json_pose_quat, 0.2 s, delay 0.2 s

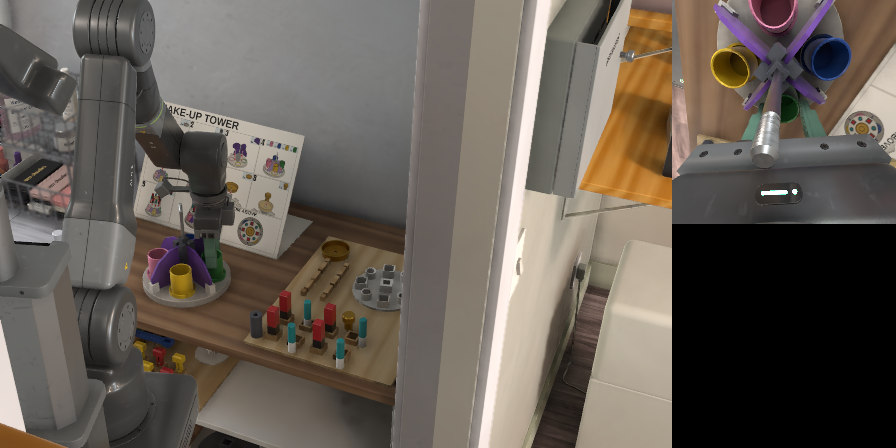R 488 -92 65, 0 0 -100, 100 8 0, 40. Base. Camera -1002 -455 1126, 84 7 -55, 9 -100 1
{"arm": {"position": [0.488, -0.092, 0.065], "rotation": [0.001, 0.680, 0.734, 0.000], "gripper": 0.040}, "base": [0.000, 0.000, 0.000]}

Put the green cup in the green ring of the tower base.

{"arm": {"position": [0.488, -0.091, 0.065], "gripper": 0.055}}
